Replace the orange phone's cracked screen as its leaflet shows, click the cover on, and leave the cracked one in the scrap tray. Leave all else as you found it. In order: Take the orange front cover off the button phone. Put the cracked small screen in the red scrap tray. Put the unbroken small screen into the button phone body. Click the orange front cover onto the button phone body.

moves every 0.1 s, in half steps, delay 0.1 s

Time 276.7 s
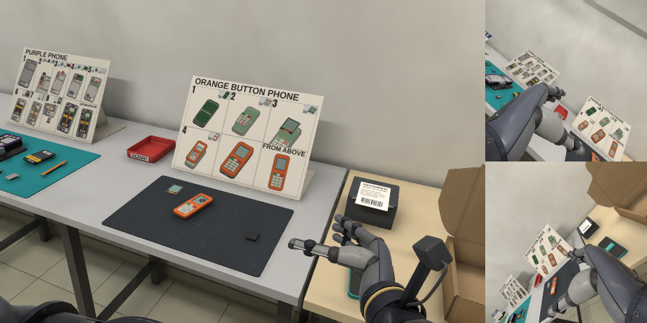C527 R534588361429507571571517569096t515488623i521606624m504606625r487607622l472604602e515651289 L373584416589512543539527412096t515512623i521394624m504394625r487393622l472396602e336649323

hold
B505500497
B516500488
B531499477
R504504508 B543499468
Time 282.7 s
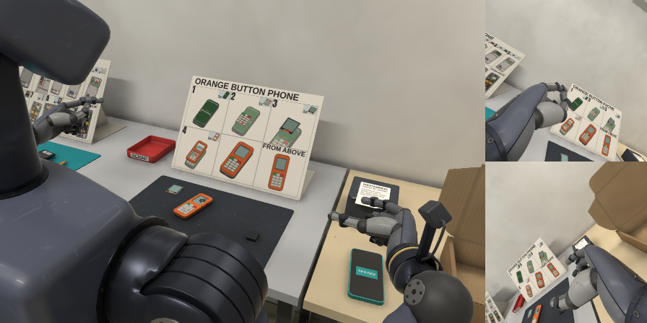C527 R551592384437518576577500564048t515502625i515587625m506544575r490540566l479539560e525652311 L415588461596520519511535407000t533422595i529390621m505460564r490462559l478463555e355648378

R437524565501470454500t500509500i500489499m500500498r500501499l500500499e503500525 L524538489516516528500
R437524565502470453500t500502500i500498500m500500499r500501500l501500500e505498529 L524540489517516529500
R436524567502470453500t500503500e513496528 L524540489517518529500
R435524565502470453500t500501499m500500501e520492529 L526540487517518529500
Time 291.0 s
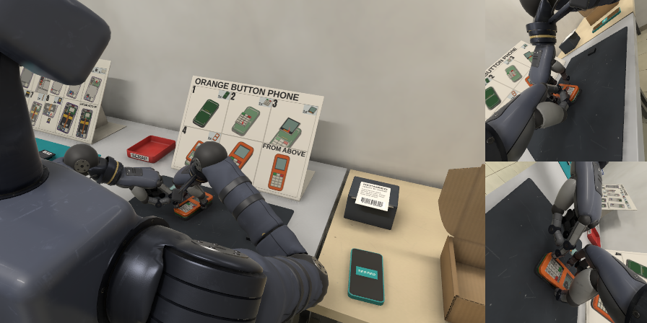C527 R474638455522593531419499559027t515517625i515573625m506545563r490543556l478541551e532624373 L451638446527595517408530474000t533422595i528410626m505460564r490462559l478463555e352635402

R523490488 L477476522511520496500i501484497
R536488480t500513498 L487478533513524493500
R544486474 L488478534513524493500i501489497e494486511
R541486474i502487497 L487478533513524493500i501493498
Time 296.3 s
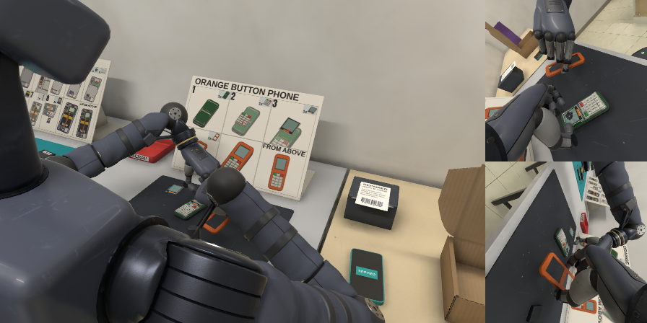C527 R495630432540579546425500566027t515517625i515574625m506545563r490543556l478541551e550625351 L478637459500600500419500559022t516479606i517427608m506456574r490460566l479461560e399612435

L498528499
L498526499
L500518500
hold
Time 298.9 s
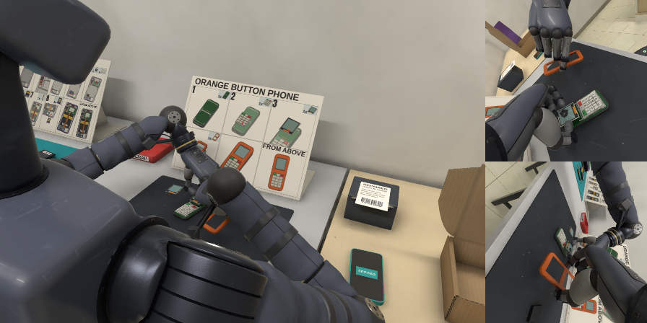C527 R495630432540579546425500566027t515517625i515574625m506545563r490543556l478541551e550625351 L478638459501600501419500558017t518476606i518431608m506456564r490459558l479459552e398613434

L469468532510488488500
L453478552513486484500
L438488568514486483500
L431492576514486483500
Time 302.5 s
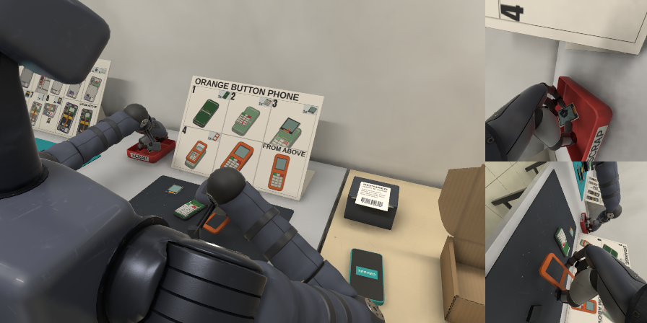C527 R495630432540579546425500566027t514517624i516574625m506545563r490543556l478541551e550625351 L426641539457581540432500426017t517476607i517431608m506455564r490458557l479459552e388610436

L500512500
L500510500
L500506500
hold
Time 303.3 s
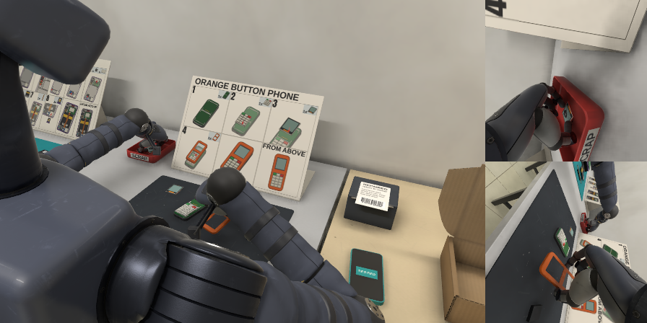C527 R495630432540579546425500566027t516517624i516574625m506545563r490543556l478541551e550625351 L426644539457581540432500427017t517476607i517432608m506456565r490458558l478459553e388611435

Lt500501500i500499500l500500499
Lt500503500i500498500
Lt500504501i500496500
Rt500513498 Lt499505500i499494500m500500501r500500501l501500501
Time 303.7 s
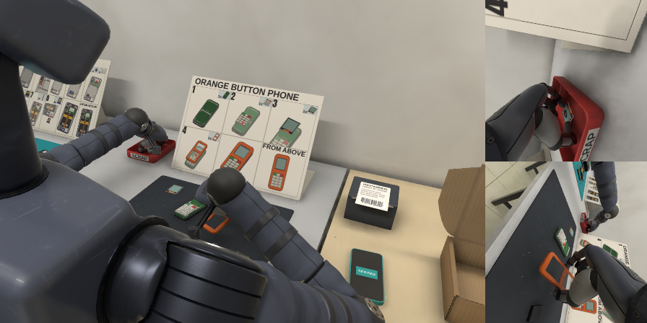C527 R495630432540579546425500566027t516517624i516574625m506545563r490543556l478541551e550625351 L426644539457581540432500427019t517477607i517431608m506456564r490458558l478459552e388611436

Lm500501505r500500502l501502503
Lt500503499m500501507r500501506l500501503
Lt500501500m500501507
Lm500500505r500501504l501501503
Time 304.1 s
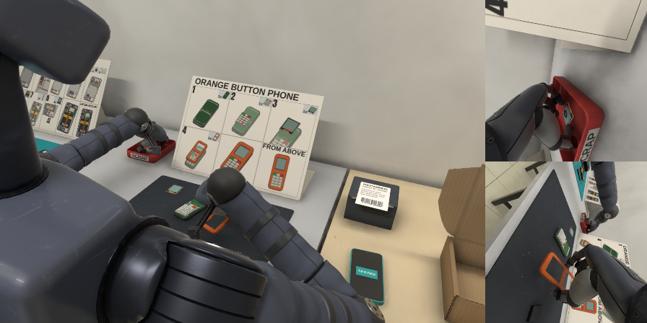C527 R495630432540579546425500566027t516517624i516574625m506545563r490543556l478541551e550625351 L426644539457581540432500427025t516481607i516425608m506457569r490459560l479460555e388611436

Lr500500502
Lt500499500r500500502l501501503
Lm500500501r500500502
L500498500
L500488500l500500501
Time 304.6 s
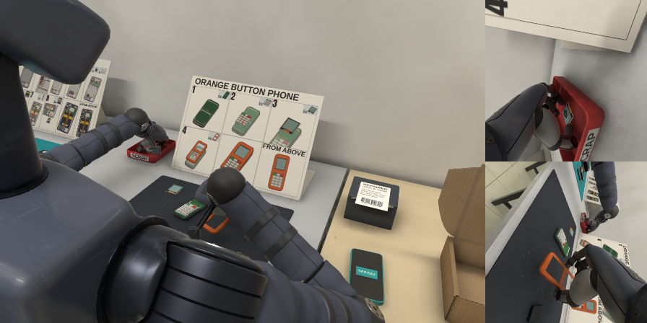C527 R495630432540579546425500566027t515517624i516574625m506545563r490543556l478541551e550625351 L426644539457581540432500427025t516481607i516425608m506457574r490460566l479461559e388611436

L500474500
L500456500
L501446496500502500500e488480508
L502454481500512497500
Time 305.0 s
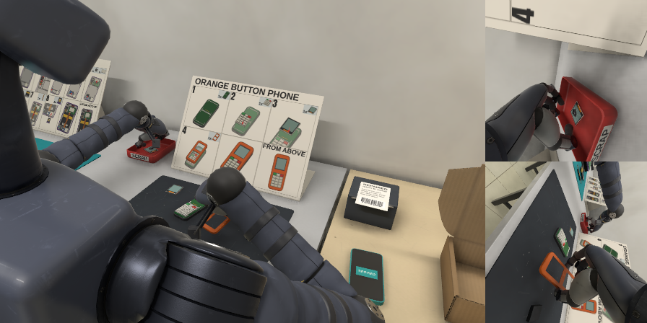C527 R495630432540579546425500566027t515517624i516574625m506545563r490543556l478541551e550625351 L426639539457581540432500427025t516481607i516425608m506457574r490460566l479461559e388609436

L505468465498526493500
L506486454498538490500
L508494445497544488500
L509498441497546488500
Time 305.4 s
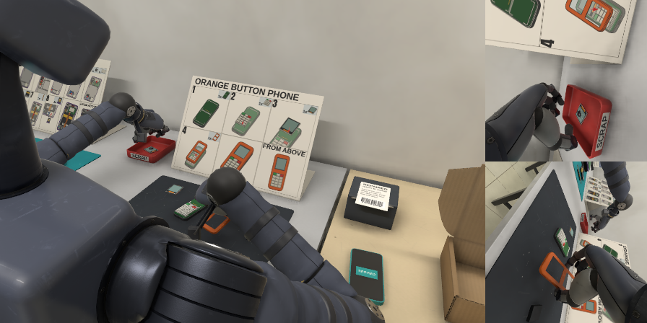C527 R495630432540579546424500566027t515517624i516574625m506545563r490543556l478541551e550625351 L428631531471583547418504443025t516481607i516425608m506457574r490460566l479461559e378610435

L511498442497548488500
L511498442497548488500
L509498443496548486500
L512500440493548489500
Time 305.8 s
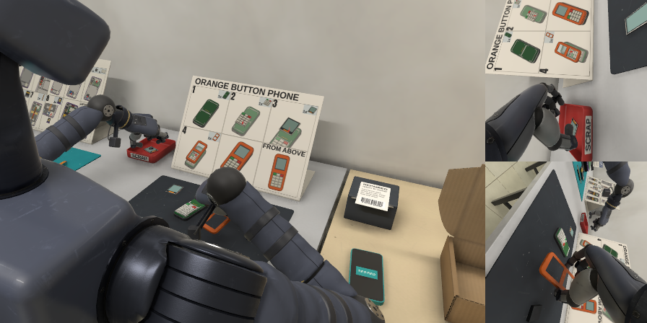C527 R495630432540579546425500566027t515517624i516574625m506545563r490543556l478541551e550625351 L432631518497586552404511476025t516481607i516425608m506457574r490460566l479461559e366614430

L517500437492546491500
L529502431487544494500
L540506427480542502500
L553510424474538510500
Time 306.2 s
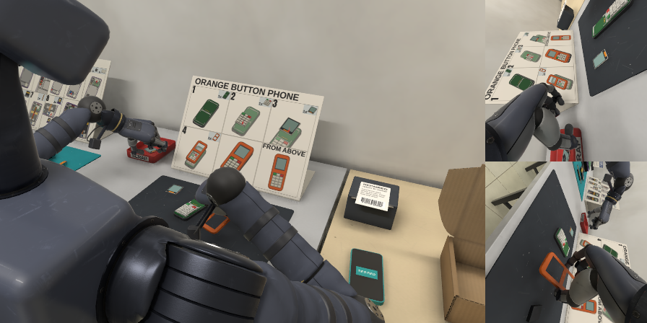C527 R495630432540579546425500566027t515517624i516574625m506545563r490543556l478541551e550625351 L437631503517589542402515508025t516481607i516425608m506457574r490460566l479461559e361615427

L560512422470532515500
L563514425468526521500
L565514429468522523500
L559514439472520522500
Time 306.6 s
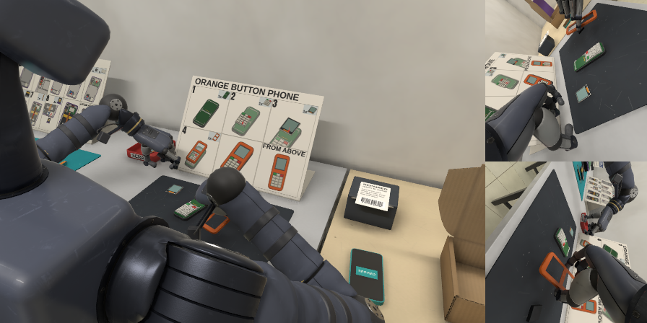C527 R495630432540579546425500566027t515517624i516574625m506545563r490543556l478541551e550626351 L450634486512598518404507528025t516481607i516425608m506457574r490460566l479461559e370613432

L547518451475518518500
L525522472482512513500
L509524492488508508500
L501516498
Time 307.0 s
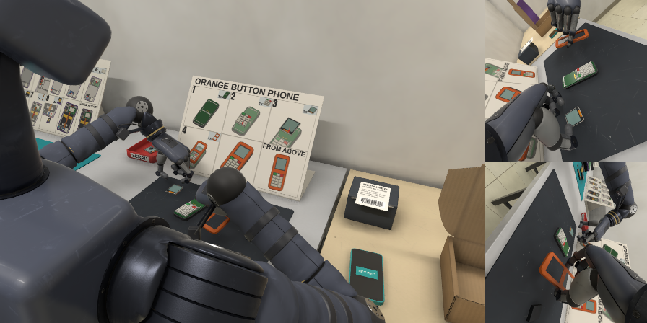C527 R495630432540579546425500566027t515517624i516574625m506545563r490543556l478541551e550625351 L458638476501600501408500538025t516481607i516425608m506457574r490460566l479461559e383611435

hold
hold
hold
L499514502
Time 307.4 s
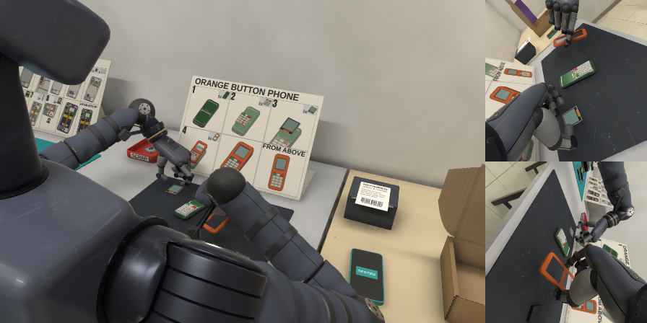C527 R495630432540579546425500566027t515517624i516574625m506545563r490543556l478541551e550625351 L458640476500600500408500539025t516481607i516425608m506457574r490460566l479461559e384611435

L499530504
L500530503
L500518500502498501500
L501508498
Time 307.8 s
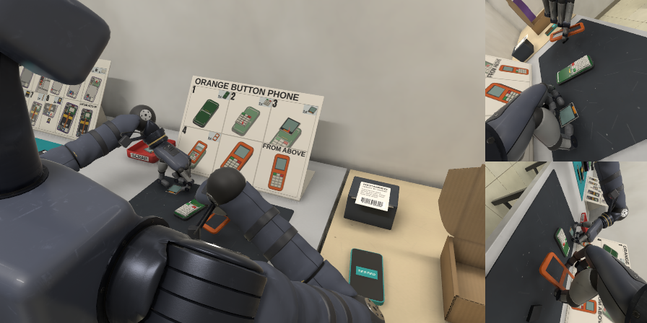C527 R495630432540579546425500566027t515517624i516574625m506545563r490543556l478541551e550626351 L458645477500600500408500539025t516481607i516425608m506457574r490460566l479461559e384613434

L500502500500500500500
hold
hold
Lt501496500i501505500
hold
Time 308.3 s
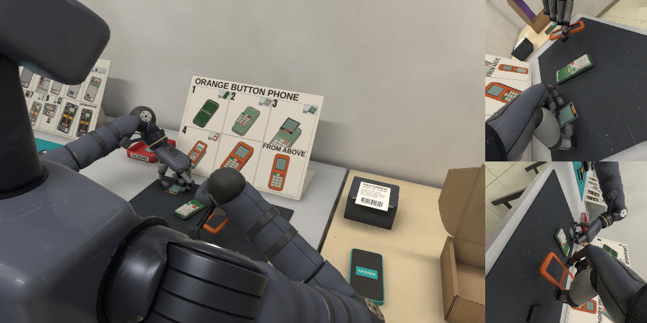C527 R495630432540579546425500566027t515517624i516574625m506545563r490543556l478541551e550625351 L458645477500600500408500539025t516481607i516425607m506457574r490460566l479461559e384613434

hold
Lt500498500i500505501
hold
Lt500498500i500505501
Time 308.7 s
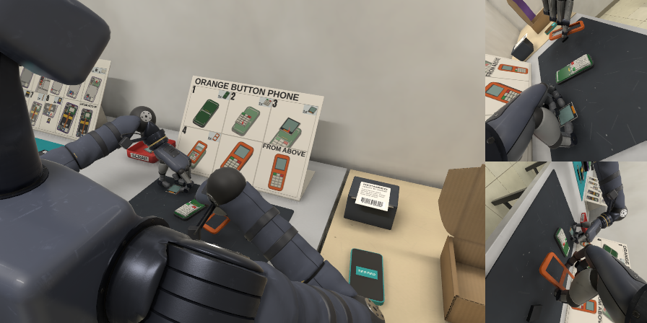C527 R495630432540579546425500566027t515517624i516574625m506545563r490543556l478541551e550626351 L458645477500600500408500539019t517477607i517430607m506457574r490460566l479461559e384613434

Lt500501500i500501500
Lt500499499i500503499m500500499r500500499
Lt500497498i501504498m500500497r500500497l500500498
Ll501500497
Lt501496499i501505499m500500497r500500497
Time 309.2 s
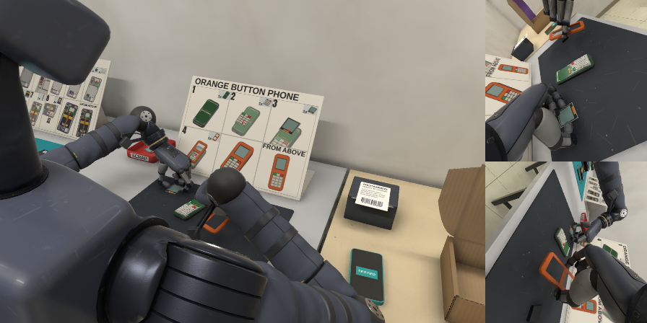C527 R495630432540579546425500566027t515517624i516574625m506545563r490543556l478541551e550626351 L458645477500600500408500539017t517477607i517432608m506457573r490460565l479461559e384613434

Lt500497499m500500497r500500497l501499497
Lm500500497r500500497
Lm500500497r500500497l500500498
Lm500500497r500500497l500499498
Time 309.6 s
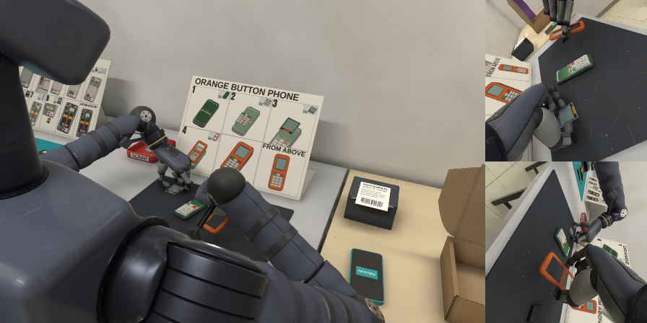C527 R495630432540579546425500566027t515517624i516574625m506545563r490543556l478541551e550625351 L458645477500600500408500539017t517476607i517432608m506457569r490460561l479461555e384613434

L498498499
L498490499m500499497r500499498
L501476498
L503462500r499499499l500499499
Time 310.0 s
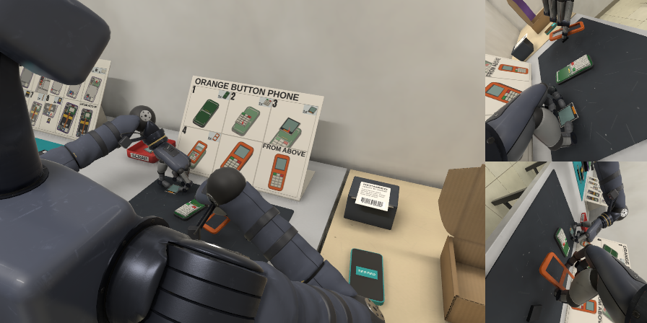C527 R495630432540579546425500566027t515517624i516574625m506545563r490543556l478541551e550626351 L458645477500600500408500539017t517476607i517432608m506456566r490460558l479460553e384613434

L514464488500504500500
L533476468500512500500
L554488451500520500500
L570496438500524500500
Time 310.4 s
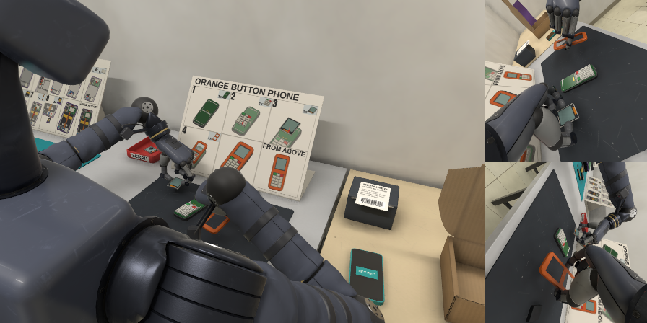C527 R495630432540579546425500566027t515517624i516574625m506545563r490543556l478541551e550625351 L461638473500600500409500542017t517476607i517432609m506456565r490459558l478459552e386611435

L571502437500524500500e547500499
L557506448500520500500
L535510466500512500500
L515520484500506500500
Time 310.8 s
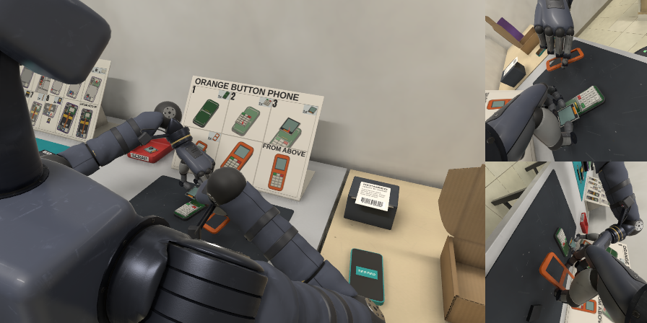C527 R495630432540579546425500566027t515517624i516574625m506545563r490543556l478541551e550625351 L476638461500600500418500557017t517476607i517432609m506456565r490459558l478459552e396611435

L504518495
L500508500
hold
L500500500
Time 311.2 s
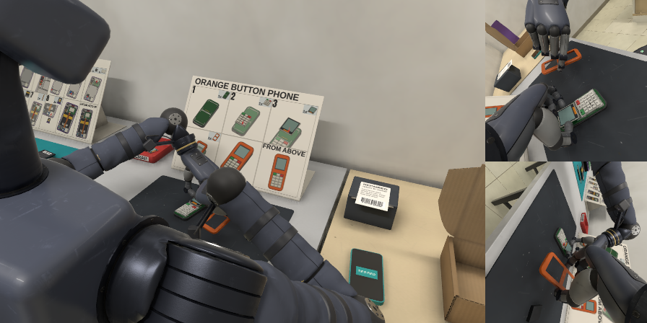C527 R495630432540579546425500566027t515517624i516574625m506545563r490543556l478541551e550625351 L478641459500600500420499560017t517476607i517432609m506456565r490459558l478459552e398613434

hold
L500500500497500500500
L502502501492500501500
L502502501492500501500
L502504501
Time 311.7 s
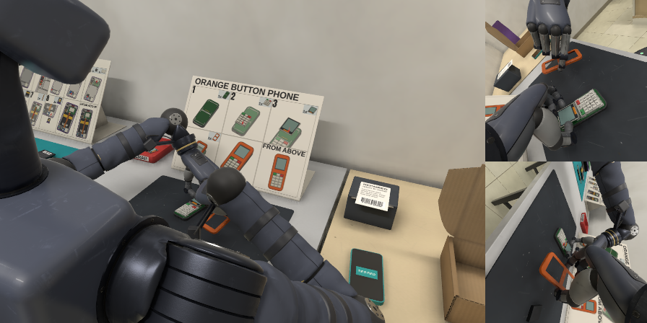C527 R495630432540579546425500566027t515517624i516574625m506545563r490543556l478541551e550625351 L478641459499600498420500559017t517476607i517432609m506456565r490459558l478459552e399612434

L500506500
L500506500
L500504500
Rt502512499 L500504500
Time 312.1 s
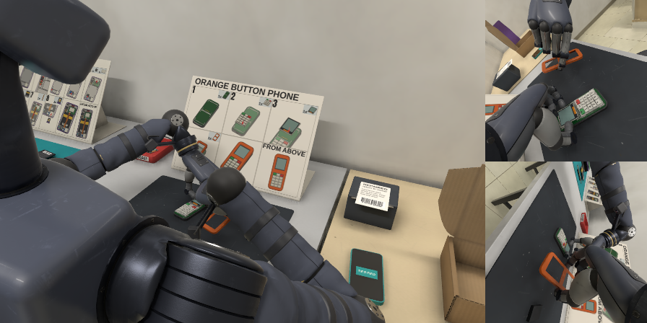C527 R495630432540579546425500566027t515517624i516574625m506545563r490543556l478541551e550625351 L478642459499600496420502559017t517476607i517432609m506456565r490459558l478459552e399613434

hold
R500500500
hold
L500502500499498502500t500498499i500503499
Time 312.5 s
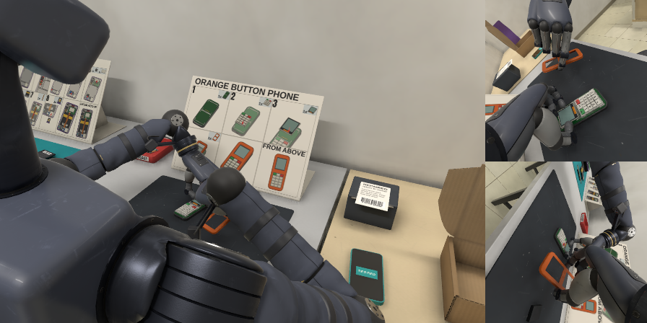C527 R495630432540579546425500566027t517517625i516574625m506545563r490543556l478541551e550625351 L478642459499600496420502559017t517476607i517432608m506456565r490459558l478459552e399613434

Rt500513498i500488498 Lt500500501i500501500
L500502500500500500500t500502500i500498500
Lt500503500i500497500
Lt500504500i500495500
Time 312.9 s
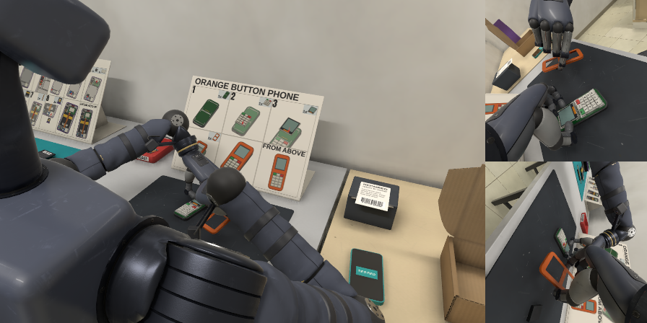C527 R495630432540579546425500566027t516517625i515574625m506545563r490543556l478541551e550625351 L478642459499600495419502559017t517476607i517432608m506456565r490459558l478459552e399613434

Lm500500501
Lt499502500
hold
hold
Lt500499500i499499500m500501502r500500502l500501502
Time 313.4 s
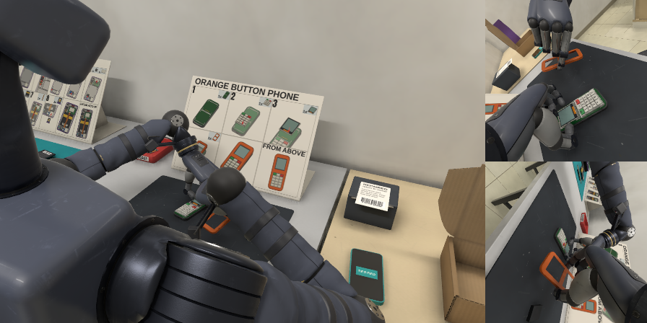C527 R495630432540579546425500566027t516517625i514574625m506545563r490543556l478541551e550625351 L478643459499600495419502559024t516481607i517427608m506456565r490459558l478459552e399613434

Rt499512498 Li499500499m500501505r500501504l501502503
Lm500500506l501502503
L500494500t500499499m500500505l501502503
L500484500r500500502l500500502
L498476499m500500502r500499503l500500502
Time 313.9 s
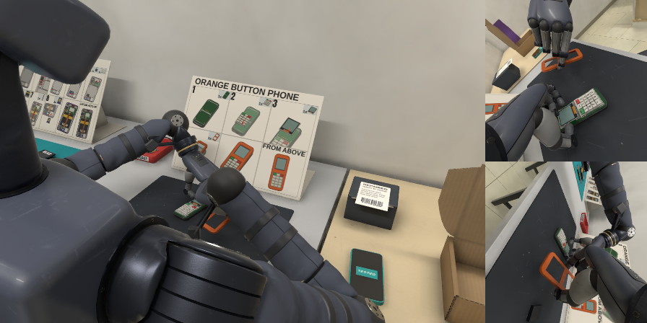C527 R495630432540579546425500566027t515517625i514574625m506545563r490543556l478541551e550625351 L478642459499600495419502559023t516480607i517427608m506456571r490460561l479461556e399613434

L498476499r500499503l500500502
L500482500m500500502r500500502
Lr500500502l500500502
hold
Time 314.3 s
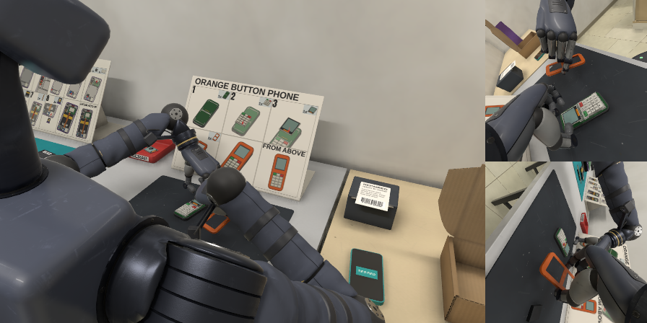C527 R495630432540579546425500566027t515517625i514574625m506545563r490543556l478541551e550625351 L478638459499600495419502559022t516479606i517427608m506456573r490459564l479461558e399611435

L500498500r500500501
hold
hold
L489498504501498496500
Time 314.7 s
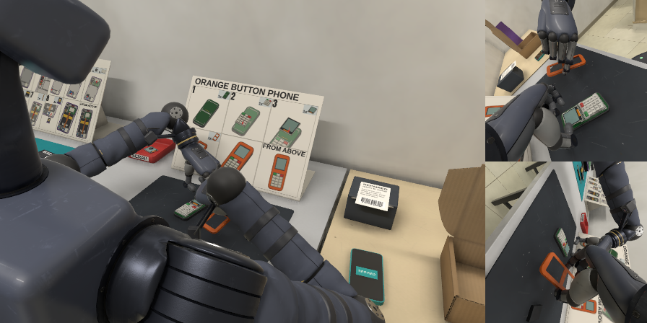C527 R495630432540579546425500566027t515517625i514574625m506545563r490543556l478541551e550625351 L478637459499600495419502559022t516479606i517427608m506456574r490459566l478461559e399611435

R499500502 L477492510502496488500
R487500513497500503500t499512498i503487498 L458486517505494478500
R475502528492498507500 L442482525507492472500
R460504547487496510500 L428480532508488465500
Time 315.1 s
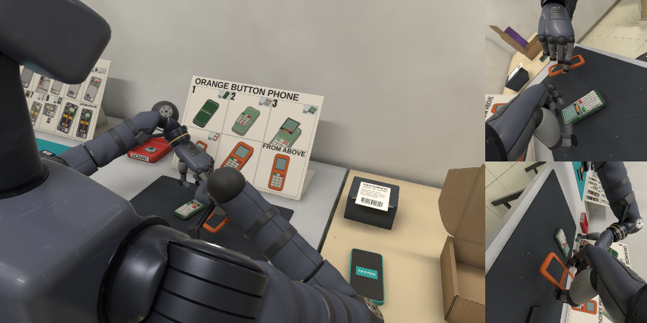C527 R494630433539580546425500566027t515517625i514574625m506545563r490543556l478541551e549626352 L473635461508600498418508557022t516479606i517427608m506456574r490459566l478461560e392613434

R448506561484494513500 L424478534507488462500
R442506569484492513500 L421476534508488461500
R443506567483492515500 L422476533508488461500
R452508556486494514500t502513498 L429480531508488465500
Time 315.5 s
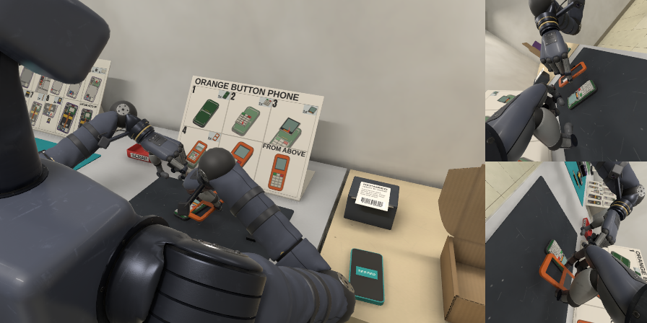C527 R483632445530588537422500562027t513517624i516574626m506545563r490543556l478541551e540624365 L458630469535593506418528550022t516479606i517427608m506456574r490459566l478461560e373619428

R462514544490496510500 L439482528507490469500
R480522525496498505500 L455486521503492477500
R494526508 L472492513501494486500
R501518498 L486498504502498494500
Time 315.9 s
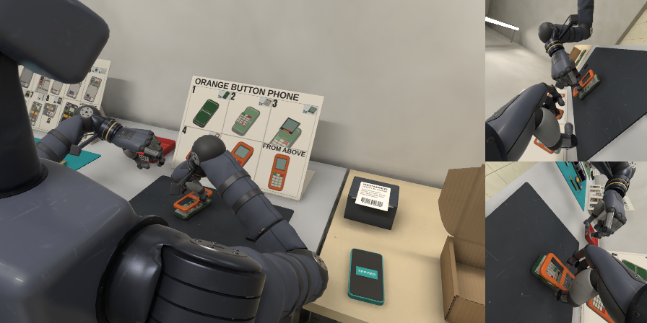C527 R474635455523592530420500560027t514517624i516574626m506545563r490543556l478541551e532622373 L445625475555582514423544546022t516479606i517427608m506456574r490459566l478461560e362624421

hold
L500500500500500500500
Rt502512498i500488497
R500500500499500502500
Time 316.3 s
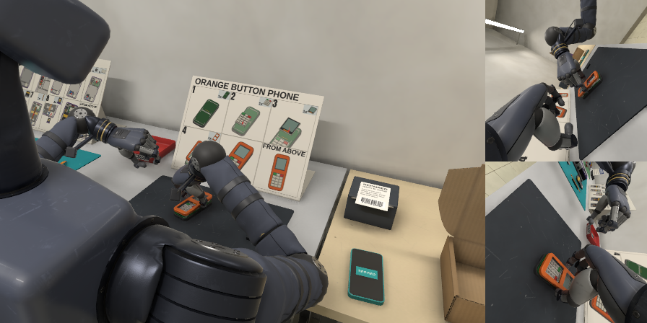C527 R474638455522592531420499560027t514517624i516574626m506545563r490543556l478541551e532624372 L443625476557580515424546545022t516479606i517427608m506456574r490459566l478461560e361624420

R502504501500502503500
R502508501499506504500
R500508500
R498506499
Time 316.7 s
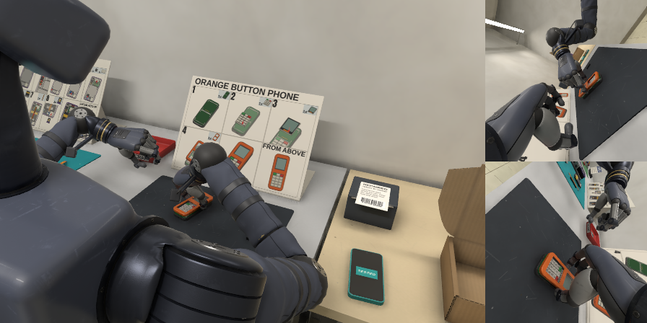C527 R474639455521593530421498562027t515516624i515573625m506545563r490543556l478541551e532624372 L443625476557580515424546545022t516479606i517427608m506456574r490459566l478461560e361624420

R500506500
R500508500
R500510500
R501510498
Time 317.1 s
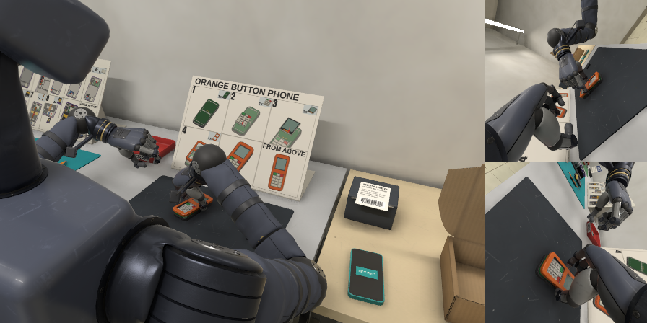C527 R474640455521593530421498562027t515516624i514573625m506545563r490543556l478541551e531625371 L443625476557580515424546545022t516479606i517427608m506456574r490459566l478461560e361624420

R501510498
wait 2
R502504501
R502500501
R500496500
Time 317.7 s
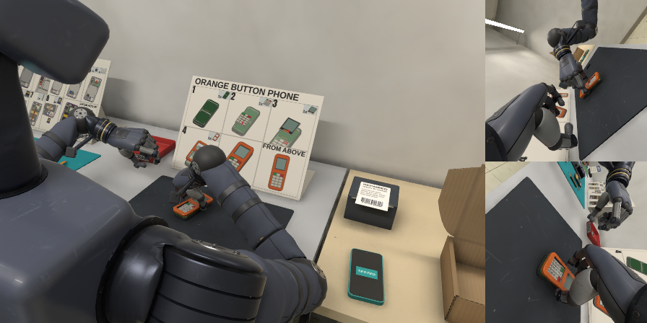C527 R474640455521593530421498562027t514517624i514573625m506545563r490543556l478541551e531625371 L443625476557580515424546545022t516479606i517427608m506456574r490459566l478461560e361624420

R500494500
R500494500
hold
hold
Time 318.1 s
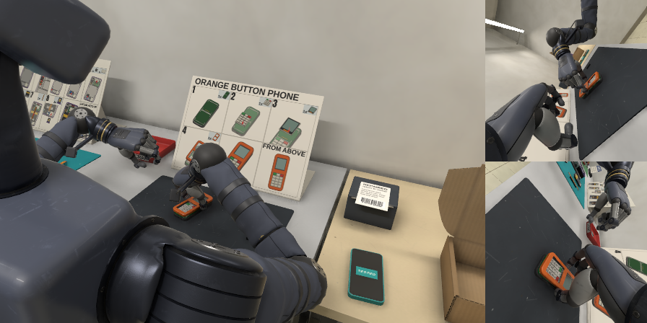C527 R474639455521593530421498562027t515516624i514573625m506545563r490543556l478541551e531624372 L443625476557580515424546545022t516479606i517427608m506456574r490459566l478461560e361624420

hold
R500498500
hold
R500498500
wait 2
R501500498500496497500t501515498i502486498
